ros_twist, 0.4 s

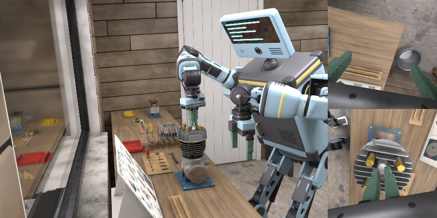R 482 -120 292, 1 0 -100, 100 6 1, 10. L 507 207 263, 0 -1 -100, 34 94 -1, 110. Base. Camera 1253 959 672, -49 -84 -23, -86 51 -6

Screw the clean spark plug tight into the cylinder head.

right_twist: {linear: {x: 0.000, y: 0.000, z: 0.000}, angular: {x: 0.00, y: 0.00, z: 0.00}}
right_gripper: {position: 0.025}
left_twist: {linear: {x: 0.000, y: 0.000, z: 0.000}, angular: {x: 0.00, y: 0.00, z: 0.00}}
left_gripper: {position: 0.110}
cmd_vel: {linear: {x: 0.000, y: 0.000}, angular: {z: 0.000}}
